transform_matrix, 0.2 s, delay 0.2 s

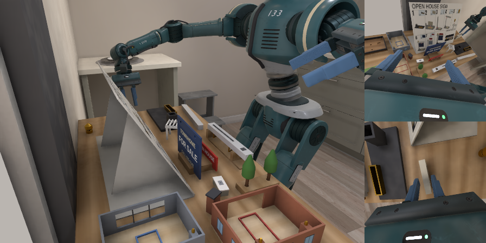R 585 -177 69, -6 36 -93, 99 12 -1, 30. L 356 431 302, 69 -48 -54, -55 -84 3, 110. Base. Camera 722 765 394, -33 -86 -40, -93 36 -1
right matrix: -0.112 0.992 -0.056 0.585 0.925 0.125 0.360 -0.177 0.364 -0.012 -0.931 0.069; gripper: 0.030
left matrix: 0.470 -0.547 0.693 0.356 -0.274 -0.836 -0.475 0.431 0.839 0.034 -0.543 0.302; gripper: 0.110
base: 0.000 0.000 0.000

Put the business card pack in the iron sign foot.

right matrix: -0.109 0.993 -0.045 0.585 0.925 0.118 0.361 -0.169 0.364 -0.002 -0.931 0.044
left matrix: 0.470 -0.547 0.692 0.356 -0.274 -0.836 -0.475 0.431 0.839 0.034 -0.543 0.302
